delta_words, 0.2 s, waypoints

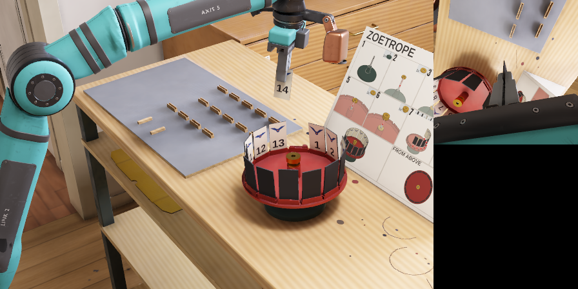R 92 686 1454, -13 99 1, 41 4 91, 1. Camera 888, -4 51 86, 100 8 0

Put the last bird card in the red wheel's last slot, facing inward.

R right 20 up 10 near 70 ccw 10 tipleft 3 close 1
